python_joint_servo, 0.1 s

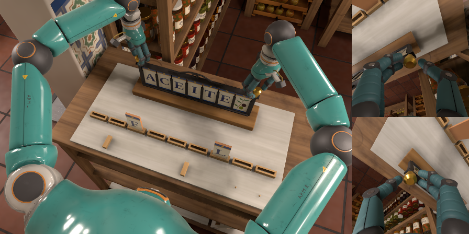R joints 115 52 -74 67 98 -98 -94, 611 -176 198, 0 0 -100, -71 70 0, 33, tips 0 -26 145, 12 24 147, -12 25 147. L joints 119 61 -86 69 -75 93 93, 608 249 199, 0 1 -100, 52 86 1, 32, tips 0 25 146, 12 -24 147, -12 -24 147. Torso joints 417. Base. Camera 27 -136 941, 46 20 -86, 36 -93 -2
right.servo_j([2.006, 0.906, -1.285, 1.174, 1.716, -1.706, -1.637])
right.gripper.move(0.033)
right.move_thumb(0.000, -0.026, 0.145)
right.move_index(0.012, 0.024, 0.147)
right.move_middle(-0.012, 0.025, 0.147)
left.servo_j([2.085, 1.065, -1.501, 1.208, -1.302, 1.617, 1.617])
left.gripper.move(0.032)
left.move_thumb(0.000, 0.025, 0.146)
left.move_index(0.012, -0.024, 0.147)
left.move_middle(-0.012, -0.024, 0.147)
torso.move(0.417)
base.move(0.000, 0.000, 0.000)

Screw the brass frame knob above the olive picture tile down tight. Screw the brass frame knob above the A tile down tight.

right.servo_j([2.007, 0.905, -1.285, 1.173, 1.715, -1.707, -1.634])
right.gripper.move(0.029)
right.move_thumb(0.000, -0.023, 0.146)
right.move_index(0.012, 0.020, 0.147)
right.move_middle(-0.012, 0.020, 0.147)
left.servo_j([2.085, 1.065, -1.501, 1.208, -1.303, 1.617, 1.613])
left.gripper.move(0.027)
left.move_thumb(0.000, 0.020, 0.146)
left.move_index(0.012, -0.019, 0.147)
left.move_middle(-0.012, -0.019, 0.147)
